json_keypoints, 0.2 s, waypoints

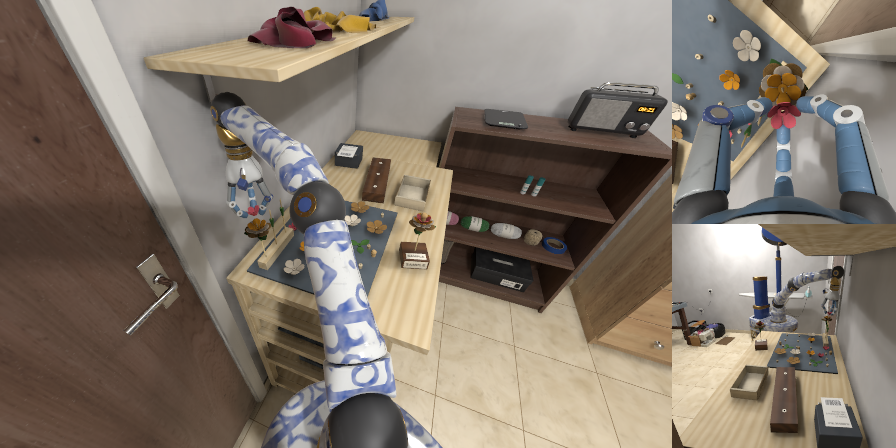R 605 -94 1059, -10 4 -99, 80 59 -6, 34, tips 0 -24 146, 22 12 146, -22 12 146. Base. Camera 6 98 1504, 60 -48 -65, -62 -78 0
{"arm": {"points": [617.2, -98.2, 1178.4, 583.7, -109.7, 1060.7, 626.7, -78.0, 1057.5], "thumb": [0.0, -23.9, 146.1], "index": [22.1, 12.5, 146.1], "middle": [-21.9, 11.9, 146.2]}, "base": [0.0, 0.0, 0.000]}

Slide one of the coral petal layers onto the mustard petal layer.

{"arm": {"points": [607.1, -100.2, 1177.8, 579.2, -108.7, 1058.6, 620.4, -77.6, 1057.9], "thumb": [0.0, -23.7, 145.8], "index": [21.4, 12.1, 145.7], "middle": [-21.2, 11.9, 145.8]}, "base": [-0.1, -0.1, 0.000]}
